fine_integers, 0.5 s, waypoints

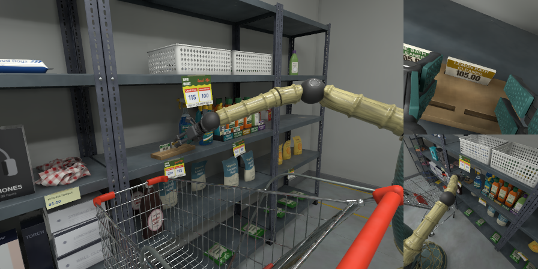R 1036 269 435, 85 12 -51, 14 -99 0, 74. Base. Camera 90 964 709, 73 -65 -21, -67 -74 -4
103568,26925,43492,-26634,-1840,-15264,7351,0,0,0

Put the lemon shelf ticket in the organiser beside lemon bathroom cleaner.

108007,27753,43001,-26603,-1836,-15313,7351,7,0,1
